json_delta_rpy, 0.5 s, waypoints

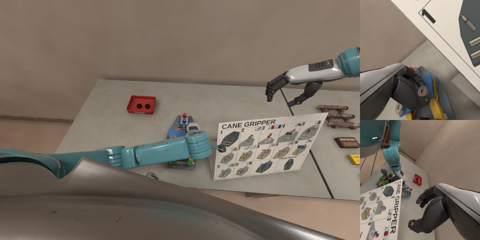R 464 -210 1112, 1 0 -100, 19 98 0, 44, tips 15 17 124, 24 76 125, 7 76 125. L 371 32 869, 0 0 -100, -94 -35 0, 25, tips 15 -26 124, 24 -66 125, 6 -66 125. Base. Head 16 57. Camera 111 19 1425, 52 15 -84, 27 -96 0

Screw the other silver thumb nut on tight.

{"right": {"position": {"x": -0.2, "y": 0.0, "z": 0.1}, "rotation": {"roll": 0.0, "pitch": 0.5, "yaw": 0.5}, "thumb": {"thumb_x": 0.9, "thumb_y": -0.3, "thumb_z": 0.0}, "index": {"index_x": -0.1, "index_y": -0.2, "index_z": 0.0}, "middle": {"middle_x": 0.0, "middle_y": 0.7, "middle_z": -0.2}}, "left": {"position": {"x": -0.4, "y": 0.0, "z": 0.0}, "rotation": {"roll": 0.1, "pitch": 0.1, "yaw": -25.8}, "grip": 0.07, "thumb": {"thumb_x": 2.0, "thumb_y": -26.0, "thumb_z": -8.0}, "index": {"index_x": -2.0, "index_y": 14.0, "index_z": -4.0}, "middle": {"middle_x": 0.0, "middle_y": 11.0, "middle_z": -4.0}}}
